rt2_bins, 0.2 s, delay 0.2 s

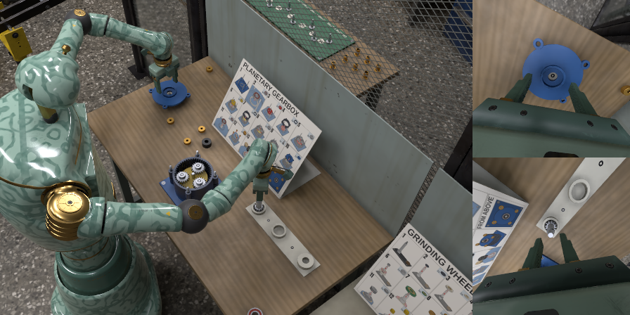R 606 -125 113, 0 0 -100, -33 -95 0, 34. L 416 480 75, 0 0 -100, 87 49 0, 74. Base. Camera 281 -987 1511, 16 58 -80, 96 -28 0

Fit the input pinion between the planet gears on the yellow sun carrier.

0 128 129 121 128 128 128 176 128 128 128 128 128 128 84 128 128 128
